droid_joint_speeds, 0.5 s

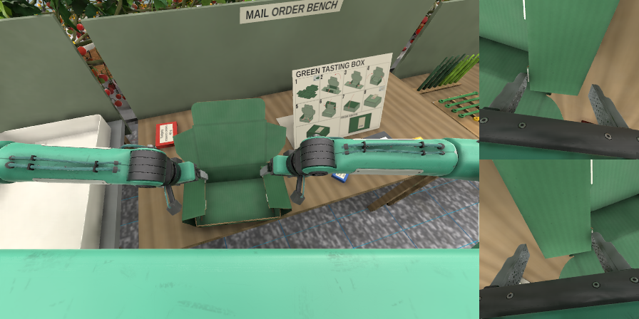R joints 71 49 -94 133 49 -70 89, 448 -121 98, 33 25 -91, -7 97 24, 86. L joints 75 53 -101 139 44 -70 101, 424 154 99, 37 -20 -91, -8 97 -24, 85. Torso joints 639. Base. Head 0 55. Camera 125 0 639, 57 0 -82, 0 -100 0

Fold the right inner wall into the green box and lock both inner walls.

[-0.10, 0.11, 0.02, -0.12, 0.26, 0.43, -0.25, 0.30, -0.09, 0.16, -0.02, -0.11, 0.12, 0.54, -0.18, 0.30, 0.001, 0.000, 0.000, 0.000, 0.00, 0.00]
